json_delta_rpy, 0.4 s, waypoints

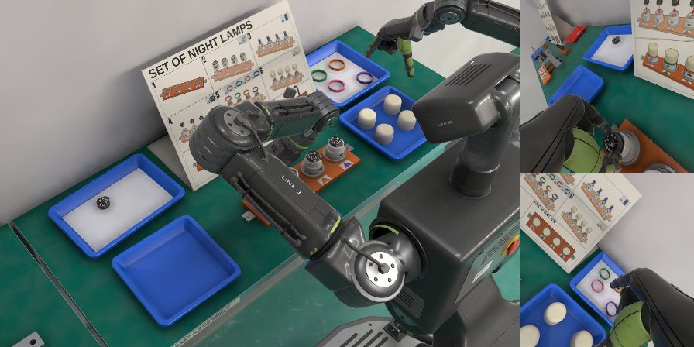R 432 -309 171, -1 0 -100, 98 18 -1, 72, tips 15 -12 123, 15 106 124, 6 43 74, -10 40 66, -21 39 60. L 402 112 72, 0 0 -100, -35 -94 0, 18, tips 15 -24 124, 15 -67 125, 7 -45 62, -10 -42 56, -22 -42 51. Base. Camera -256 712 1106, 50 -44 -75, -66 -75 0

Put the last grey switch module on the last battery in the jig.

{"right": {"position": {"x": -0.1, "y": -0.1, "z": 0.1}, "rotation": {"roll": -0.1, "pitch": -0.1, "yaw": 0.0}, "thumb": {"thumb_x": -0.2, "thumb_y": 0.3, "thumb_z": 0.1}, "index": {"index_x": 0.2, "index_y": 0.1, "index_z": 0.4}, "middle": {"middle_x": 0.0, "middle_y": 0.0, "middle_z": -0.1}, "ring": {"ring_x": 0.0, "ring_y": 0.2, "ring_z": -0.1}, "little": {"little_x": 0.3, "little_y": -0.8, "little_z": 0.5}}, "left": {"position": {"x": 21.3, "y": 23.8, "z": 35.4}, "rotation": {"roll": 0.1, "pitch": 0.0, "yaw": -3.1}, "grip": 0.39, "thumb": {"thumb_x": 0.1, "thumb_y": 12.4, "thumb_z": 0.0}, "index": {"index_x": 0.0, "index_y": -15.6, "index_z": 0.0}, "middle": {"middle_x": 0.0, "middle_y": 0.7, "middle_z": 8.1}, "ring": {"ring_x": 0.0, "ring_y": 1.1, "ring_z": 5.7}, "little": {"little_x": 0.5, "little_y": 1.6, "little_z": 4.6}}}
